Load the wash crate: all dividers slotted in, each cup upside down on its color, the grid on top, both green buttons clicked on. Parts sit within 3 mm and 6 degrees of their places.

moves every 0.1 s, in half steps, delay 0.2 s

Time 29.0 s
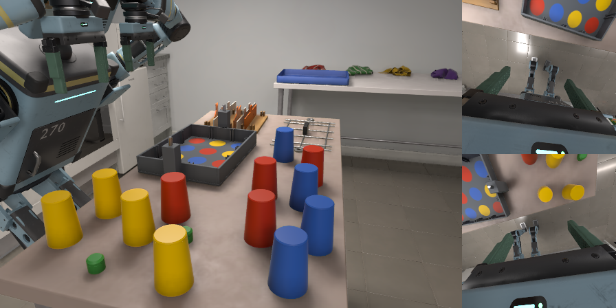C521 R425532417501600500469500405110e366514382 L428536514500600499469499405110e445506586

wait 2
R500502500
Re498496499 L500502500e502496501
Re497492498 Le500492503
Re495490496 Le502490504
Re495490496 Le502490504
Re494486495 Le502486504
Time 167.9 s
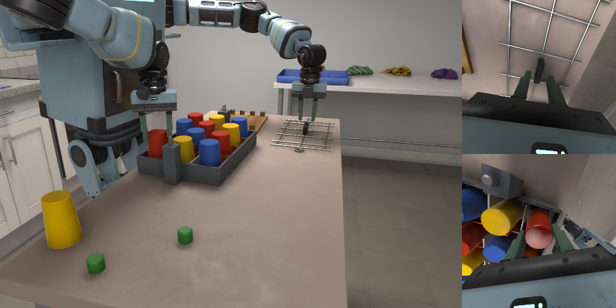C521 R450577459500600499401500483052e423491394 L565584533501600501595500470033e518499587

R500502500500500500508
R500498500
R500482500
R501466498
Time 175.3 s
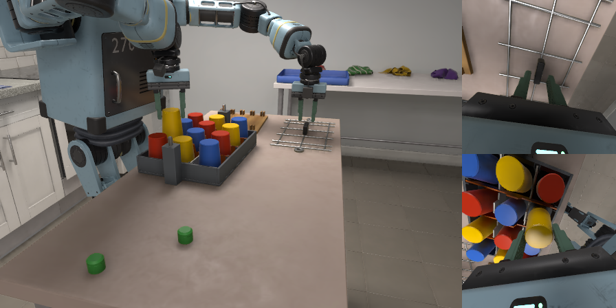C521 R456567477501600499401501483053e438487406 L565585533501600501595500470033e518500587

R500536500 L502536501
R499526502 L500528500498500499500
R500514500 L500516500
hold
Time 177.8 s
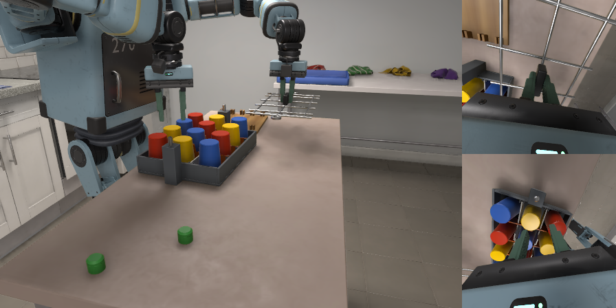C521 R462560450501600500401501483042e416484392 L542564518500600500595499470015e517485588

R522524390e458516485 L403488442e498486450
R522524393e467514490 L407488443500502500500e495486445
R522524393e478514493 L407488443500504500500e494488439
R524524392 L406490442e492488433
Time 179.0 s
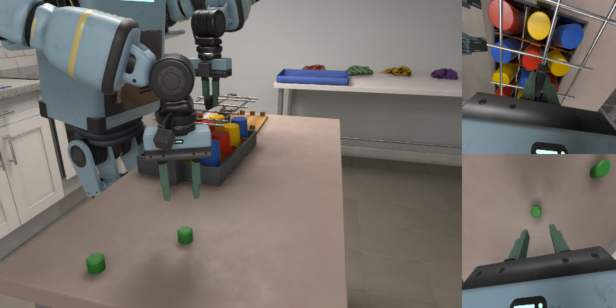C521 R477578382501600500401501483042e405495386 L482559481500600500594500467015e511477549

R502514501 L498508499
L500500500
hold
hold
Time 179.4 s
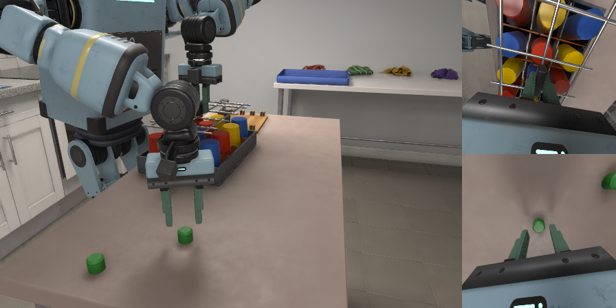C521 R478587378501600500401501483042e408500387 L477562478500600499594500466015e509480544

L498504499
L497508498
L497514498
L498516499
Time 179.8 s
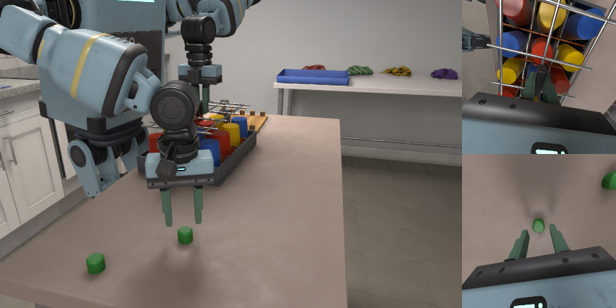C521 R478587378501600500401501483042e407499387 L477563478500600499594500466015e509480544

L499518502
L500516500
L500516500
L500514500
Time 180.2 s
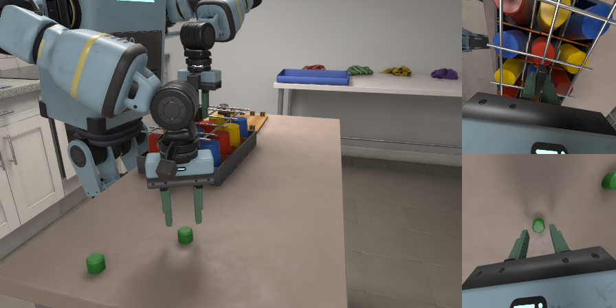C521 R478587378501600500401501483042e407499387 L477566478500600500594500466015e509482543

hold
L500500500
hold
hold
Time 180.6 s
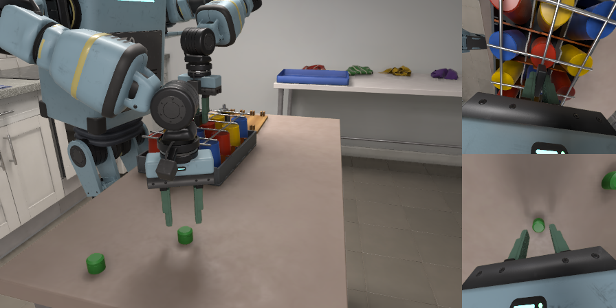C521 R478586378501600500401501483042e407499387 L477569478500600500594500466015e509484542

L500502500500500500515
hold
hold
hold
L500492500
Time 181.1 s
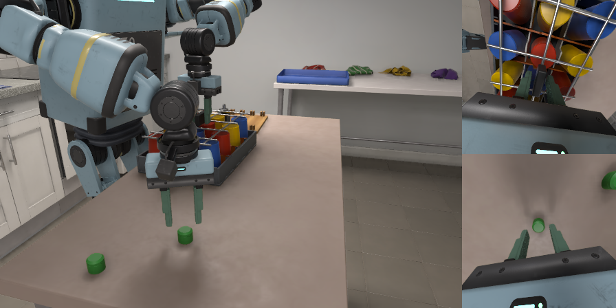C521 R478587378501600500401501483042e408499387 L477570478500600500594500466030e509484542

L500478503
L505454509
L512432524
L523430546
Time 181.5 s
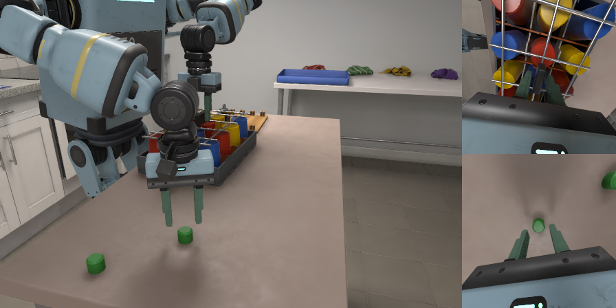C521 R478587378501600500401501483042e408499387 L477566478500600499594500466030e509483543

L534448570
L544474587e522472596
L547494595
L546506594
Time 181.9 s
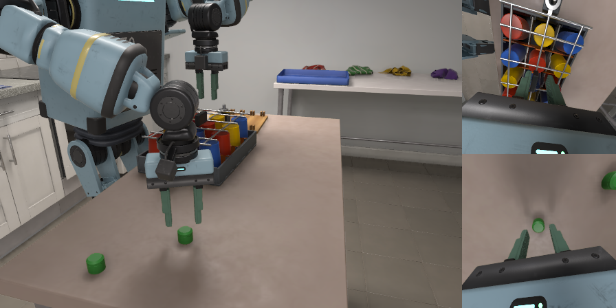C521 R478587378501600500401501483042e408499387 L483554490500600499594500466030e512475555

L546512594
L549510594
L549510594
L546510594e488508607
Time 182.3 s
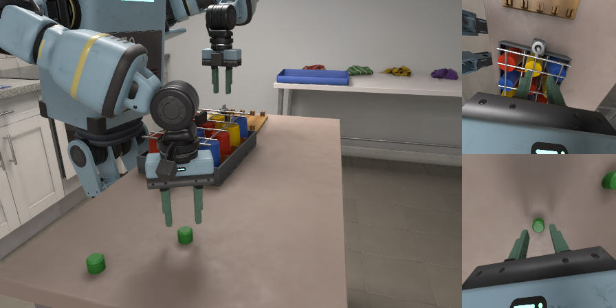C521 R478587378501600500401501483042e408499387 L493555510500600499594500466030e516474577

L547510595e480508606
L547508592e474514604
L547512592e469522602
L549508594500500500500e460522600
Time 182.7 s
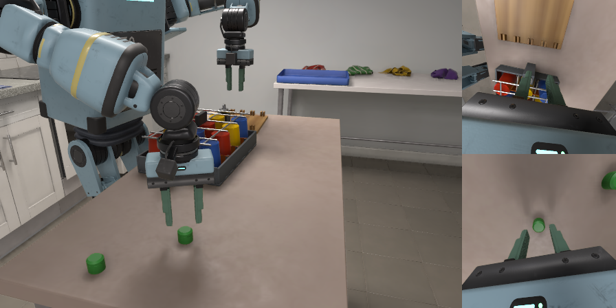C521 R478586379501600500401501483042e408499387 L503557531500600499594500466030e513476601

L549510594e455524597
L547512590e453538590
L546508587e450542580
L538506575
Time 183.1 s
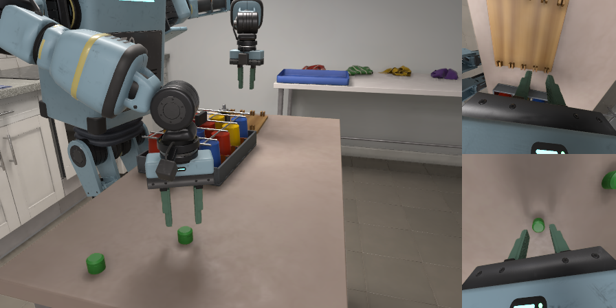C521 R477587379501600500401501483042e408500387 L514560551500600499594500466030e505481623

L527508554
L515504529
L507502511
hold
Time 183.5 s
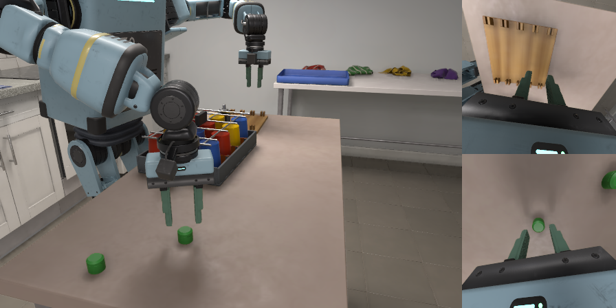C521 R478586379501600500401501483042e408499387 L521561566500600499594500466030e496488637

hold
hold
R500516500
R500532500
R501540498
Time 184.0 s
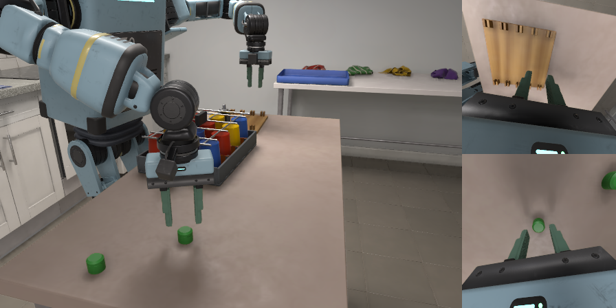C521 R478586378501600500401501483042e407499387 L521561567500600500594500466030e495489638

R501536498
R500524500
R500508500
hold
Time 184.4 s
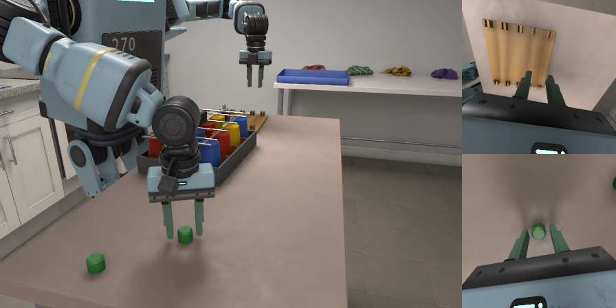C521 R478594378501600500401501483042e410503388 L521561566500600500594500466030e495489637

R500498500500500500460
R500500500500500500460
R500500500500500500468
hold
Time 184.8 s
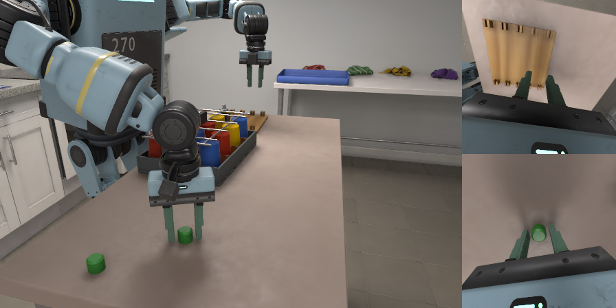C521 R478595378501600500401501483032e410504388 L521561566500600500594500466030e495489637

R500498500
R500484500
R500462503
R502432514
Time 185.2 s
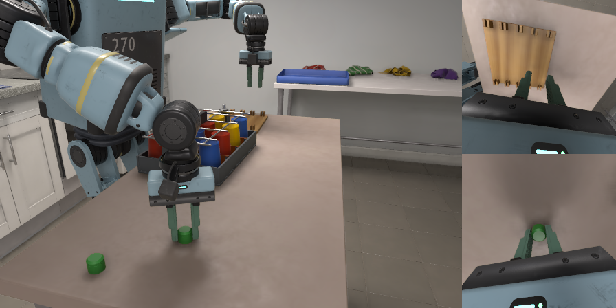C521 R478595378501600500401501483027e410504388 L521561566500600500594500466030e495489637

R503412528
R507408549e488450496
R509420570e497454500 L500500500
R511440590e508464503
